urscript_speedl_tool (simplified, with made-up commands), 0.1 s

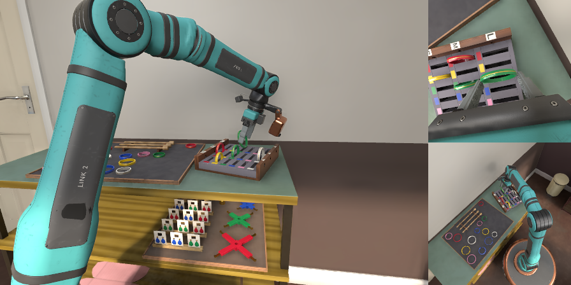R 119 237 916, -29 95 15, 46 0 89, 73. Camera 314, -1 27 96, 100 3 0

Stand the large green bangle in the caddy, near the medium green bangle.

speedl(in_tool([0.017, 0.001, 0.018, 0.00, 0.00, 0.00]), a=5)
rq_move(91)
